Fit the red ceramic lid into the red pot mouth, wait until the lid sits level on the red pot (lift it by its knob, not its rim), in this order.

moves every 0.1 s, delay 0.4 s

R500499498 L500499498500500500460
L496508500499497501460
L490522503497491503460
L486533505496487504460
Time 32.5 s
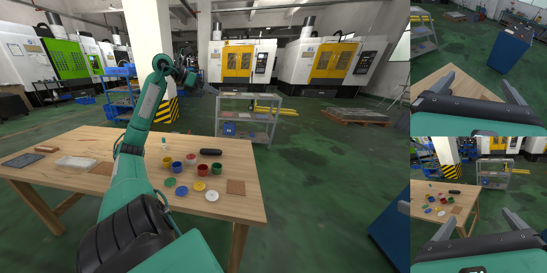C528 R602554294493536593598486513110e624614199 L510528405585547526532495405110e422582369

L485539506496485504478
L484541506495484505500
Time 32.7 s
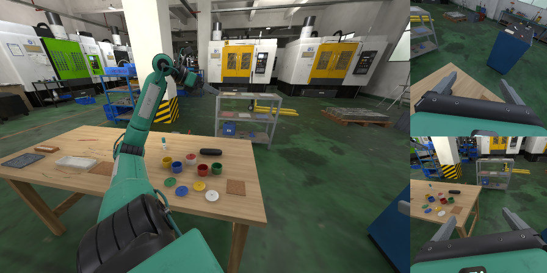C528 R602554294493536593598486513110e624614199 L509528405584547526532495405091e422582369

L483541506495484505500
L483541506495484505500
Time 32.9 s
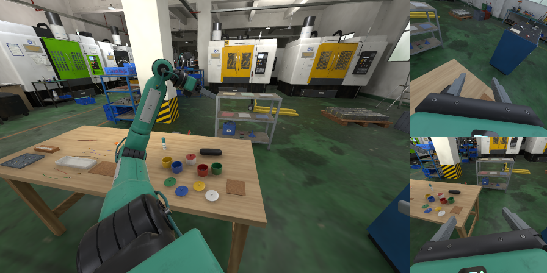C528 R602554294492536593598486513110e624614199 L507534406581550532540493409052e423587369

L483541507495484505500
L483541507495484505500e493522484
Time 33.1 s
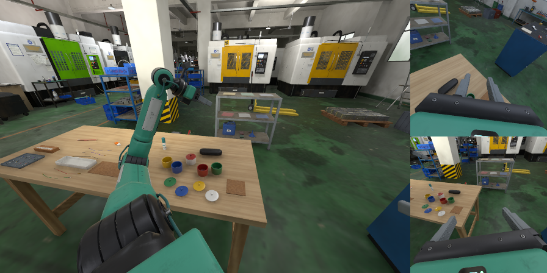C528 R602554294492536593598486513110e624614198 L504543408575553539550492414040e425595368

L483542507495484505500e483515481
L484542507495484506500e483513481
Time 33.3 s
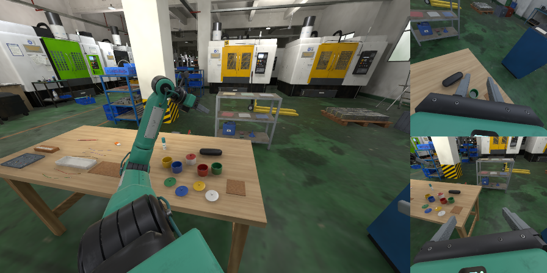C528 R602554294492536593598486513110e624614199 L501550409570556544558491419040e426602365

L484541507495483506500e490514484
L485541507495484505500e493515485
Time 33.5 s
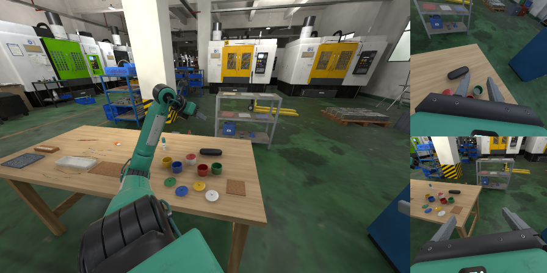C528 R602554294492536593598486513110e624614199 L496562411560562551570490429040e426608362

L485542508495484505500
L485541509495484505500
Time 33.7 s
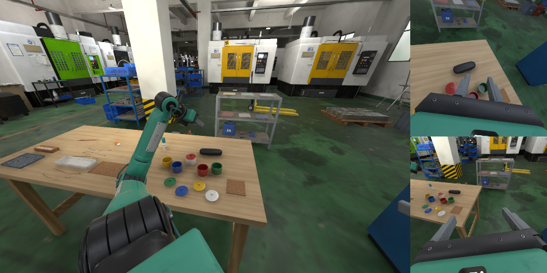C528 R602554294492536593598486513110e624614199 L492571413551566555579490439040e422612358

L486541509495484505500e483499487
L488540509495484505500e483494490
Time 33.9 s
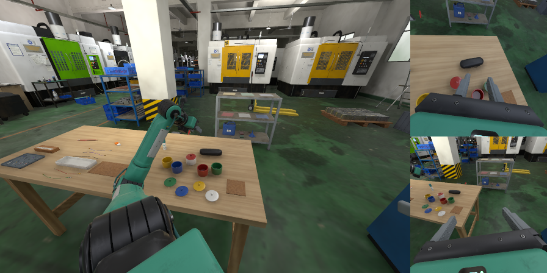C528 R602554294492536593598486513110e624614199 L489581415541570559586492450040e420616354

L489539510495484505500e491497495
L492534510496486504500e494495499
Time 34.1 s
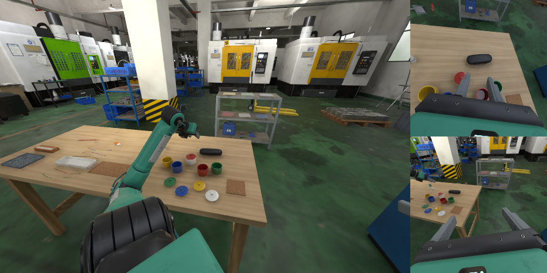C528 R602554294492536593598486513110e624614199 L487588416534573560590493458040e419619351

L495527509497489503500e491487503
L497516506498493502500e492486504
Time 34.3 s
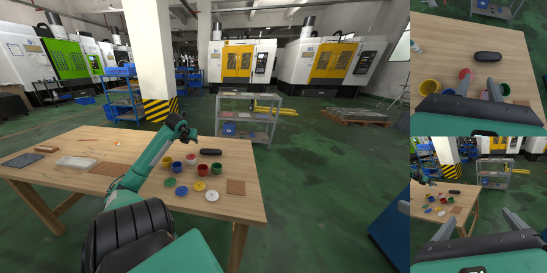C528 R602554294492536593598486513110e624614199 L483600419521577560596495472040e415620348

hold
hold
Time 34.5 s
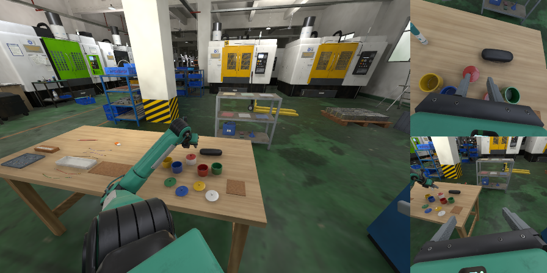C528 R602554294493536593598486513110e624614199 L481608422511580559599498484040e414619346

hold
hold
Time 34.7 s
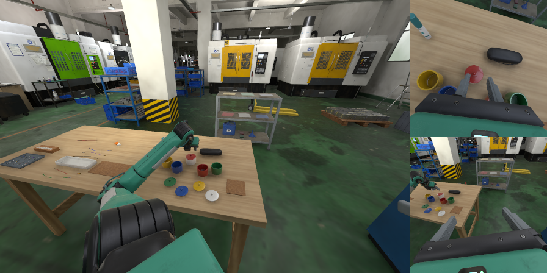C528 R602554294492536593598486513110e624614199 L480613423506581559600499490040e411617346

hold
hold
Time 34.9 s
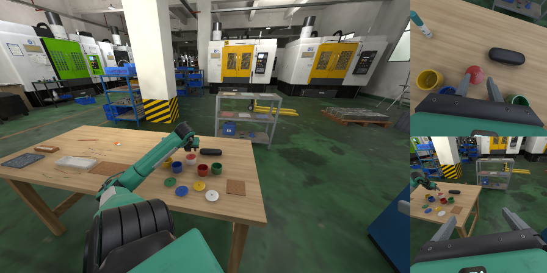C528 R602554294492536593598486513110e624614199 L480614424504581558600500493040e410615347

L500498497
hold
L500498498
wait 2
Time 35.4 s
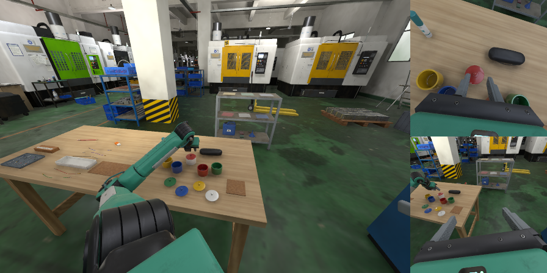C528 R602554294492536593598486513110e624614199 L480614424504581558600500492040e410615347

L497507503500500500490
L495516508
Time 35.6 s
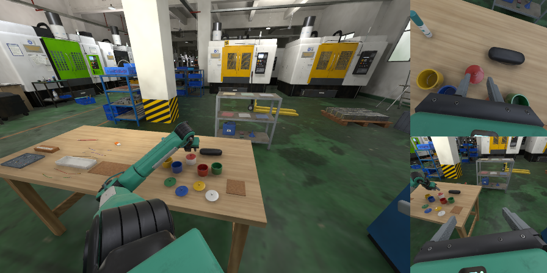C528 R602554294492536593598486513110e624614199 L480614424504581558600500492040e410615347

L495519510
L497518509
L498515507
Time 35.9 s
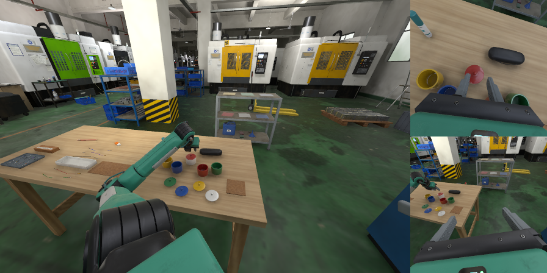C528 R602554294492536593598486513110e624614199 L480614424504581558600500492040e410615347

L499512505
L499508504
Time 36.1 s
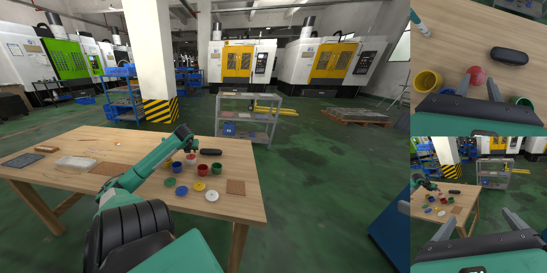C528 R602554294492536593598486513110e624614199 L479619426504582558600500492040e410616346

L499506503
hold
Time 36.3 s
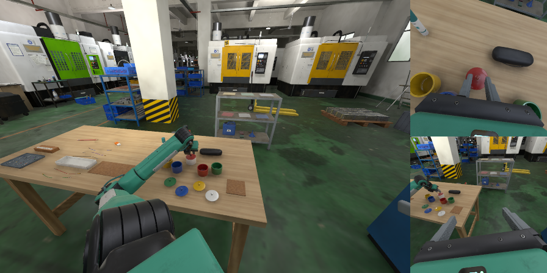C528 R602554294492536593598486513110e624614199 L478623428504581558600500493030e410617345

hold
hold
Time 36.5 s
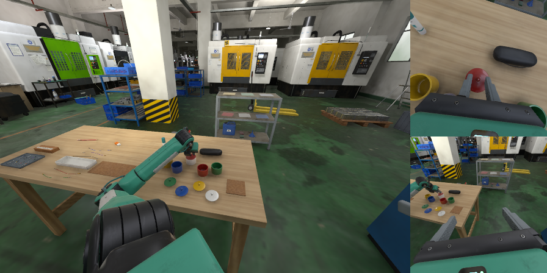C528 R602554294492536593598486513110e624614199 L478626430504581558600500492030e410618344

L500499499501500500470
hold
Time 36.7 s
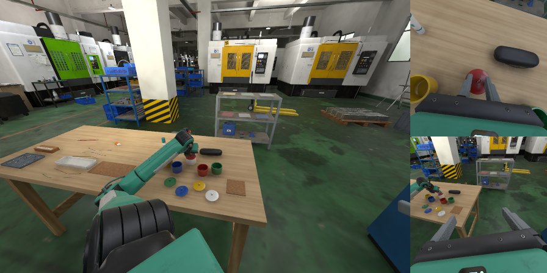C528 R602554294492536593598486513110e624614199 L478627431504581558600500492030e410618344

L500498499500500500500
hold
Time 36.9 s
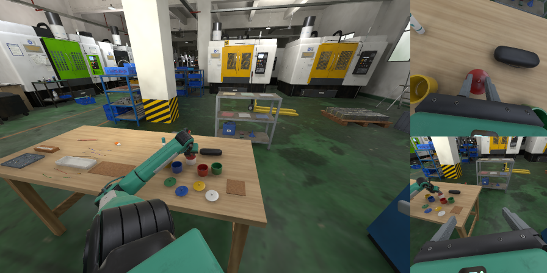C528 R602554294492536593598486513110e624614199 L478627431504581558600500492030e410619344

hold
hold
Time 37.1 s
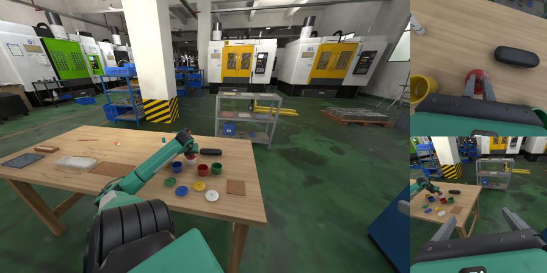C528 R602554294492536593598486513110e624614199 L478627431504581559600500492011e410619344

L500492498
L500485497
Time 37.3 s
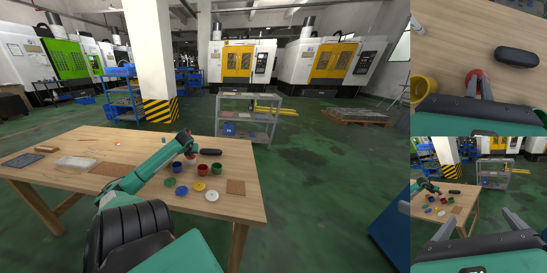C528 R602554294492536593598486513110e624614199 L478627431504581558600500492010e410619344

L503481491500502500500
L507481483500504500500
L511488472500506500500
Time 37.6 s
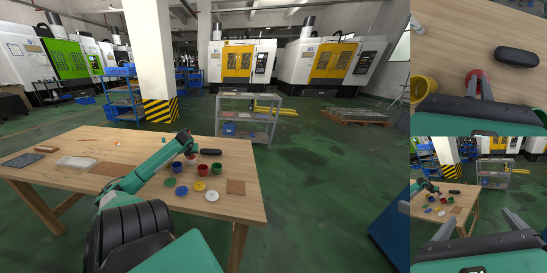C528 R602554294492536593598486513110e624614199 L478627431504581558600500492010e410619344

L514496465500507500500
L514502465500507500500
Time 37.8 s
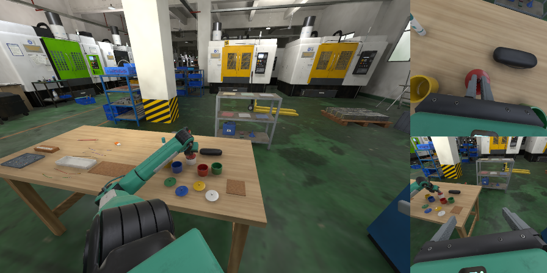C528 R602554294492536593598486513110e624614199 L478624430504581558600500492010e410618344

L513503469500506500500
L510504476500505500500
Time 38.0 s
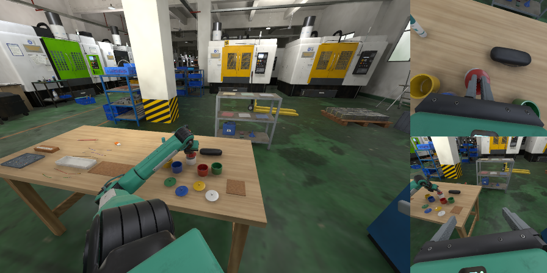C528 R602554294492536593598486513110e624614198 L479621428506581558600500490010e410617345

L507503482
L504501490499502500500
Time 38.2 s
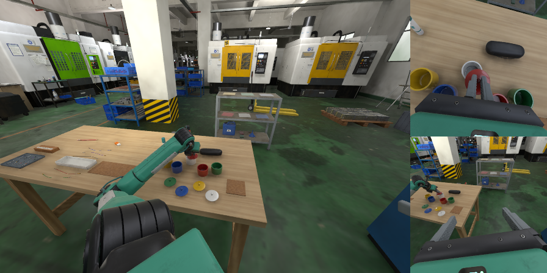C528 R602554294492536593598486513110e624614199 L483620420509581558599500484010e409619343

L501499496
hold
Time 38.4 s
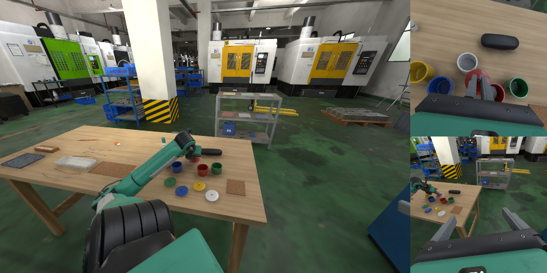C528 R602554294492536593598486513110e624614199 L486620413512581558598500480010e409620341

hold
L506500496
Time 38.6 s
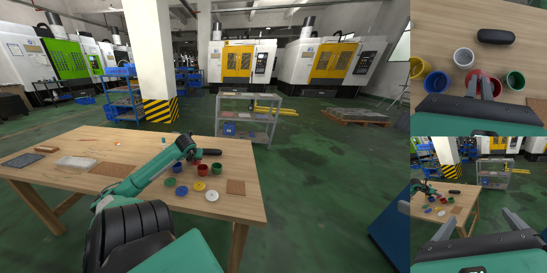C528 R602554294492536593598486513110e624614199 L487621409513581557597500477010e408621339

L513500494
L516501494
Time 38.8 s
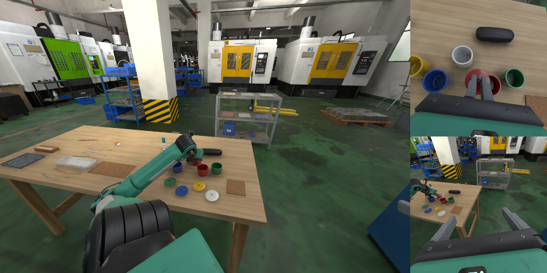C528 R602554294492536593598486513110e624614199 L488621409514581557597500476010e408621339

L516502494
L513502494
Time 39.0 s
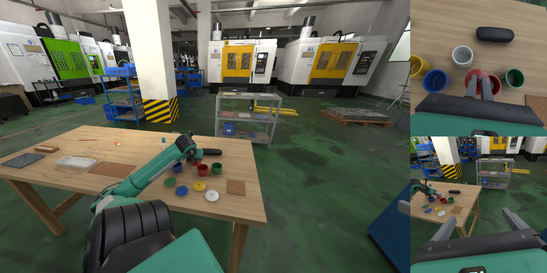C528 R602554294492536593598486513110e624614199 L488621409514581556597500476010e408621339

L510502495
L507503496
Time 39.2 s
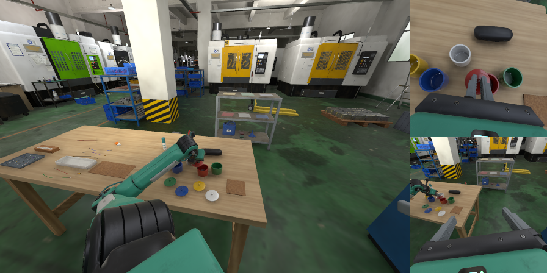C528 R602554294492536593598486513110e624614199 L490622408513581557597500476010e409621341

L504504497
hold
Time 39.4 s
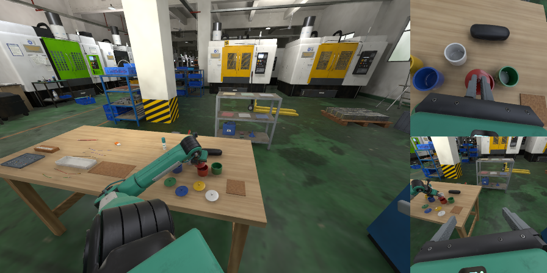C528 R602554294493536593598486513110e624614199 L494623407513581557597501476010e410620343

hold
hold
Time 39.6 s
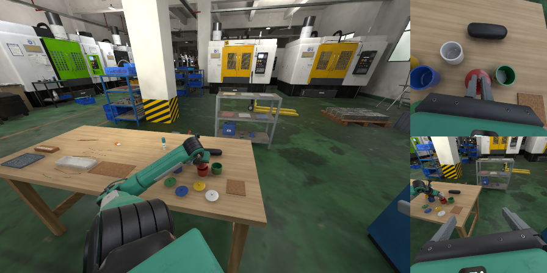C528 R602554294493536593598486513110e624614199 L496624406513581557597500476010e411619344

L499500499
L499502499
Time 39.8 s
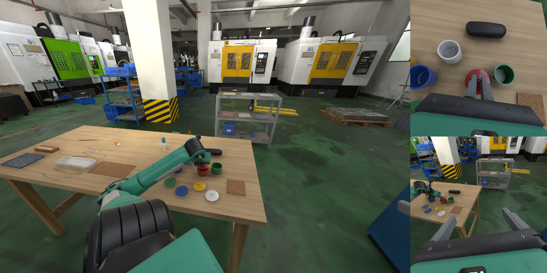C528 R602554294493536593598486513110e624614199 L497625405514581557597500476010e411620344

L500503499
L500503499
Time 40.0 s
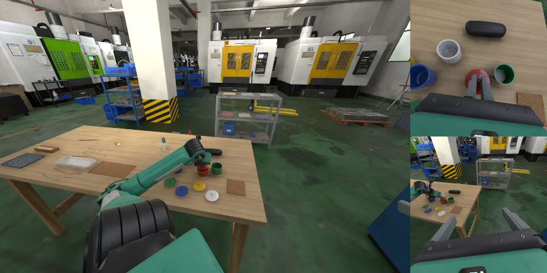C528 R602554294492536593598486513110e624614199 L497625405514581557597500476010e412620344

L500502499
L499503499
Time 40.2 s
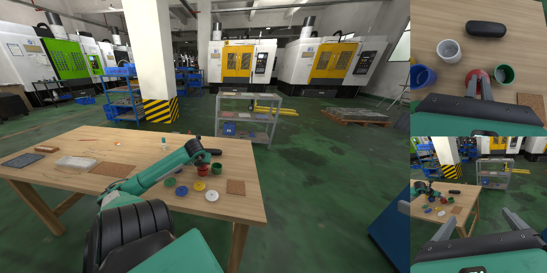C528 R602554294492536593598486513110e624614199 L497625405514581556597500476010e411620344

hold
L500499499
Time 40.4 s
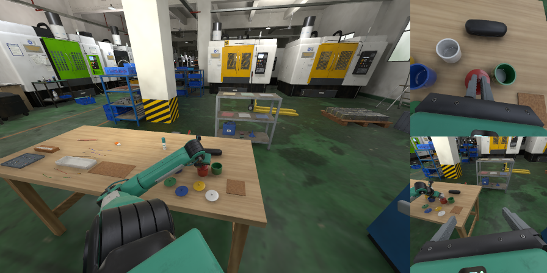C528 R602554294492536593598486513110e624614199 L497626405514581556597500476010e411620344

L500499499
hold
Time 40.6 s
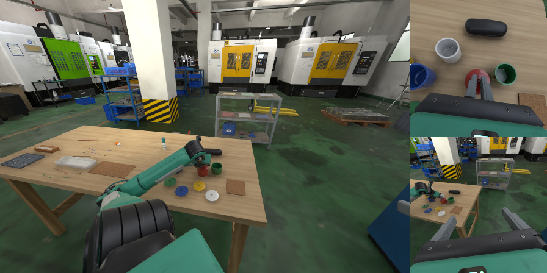C528 R602554294492536593598486513110e624614199 L497627405513581557597500476010e411620343

hold
hold
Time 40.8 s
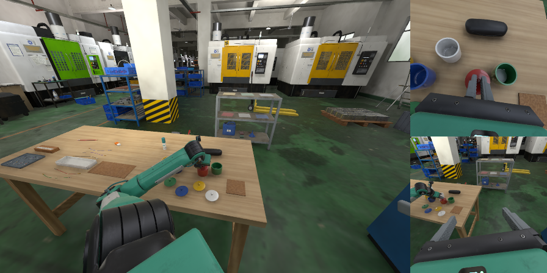C528 R602554294492536593598486513110e624614199 L497627406514581557597500476010e411621343

hold
L500499499500500500529
